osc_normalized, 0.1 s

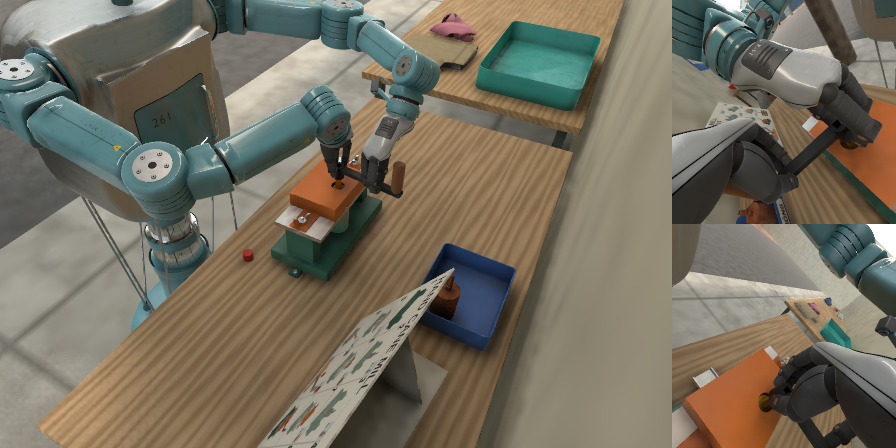R 479 85 199, 0 0 -100, -18 98 0, 14, tips 15 38 123, 24 64 125, 6 70 125. L 573 85 204, 3 -1 -100, 8 100 -1, 12, tips 14 -34 123, 19 -60 124, 3 -61 125. Base. Camera 861 -609 797, -35 63 -69, 87 49 1

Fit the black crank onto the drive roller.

[0.005, -0.004, -0.006, 0.000, 0.000, 0.000, 1.00, 0.000, 0.000, 0.000, 0.000, 0.000, 0.000, 0.000, 0.000, 0.000, 0.003, 0.005, 0.006, 0.008, 0.014, -0.003, 1.00, 0.000, 0.000, 0.000, 0.000, 0.000, 0.000, 0.000, 0.000, 0.000, 0.000, 0.000, 0.000]
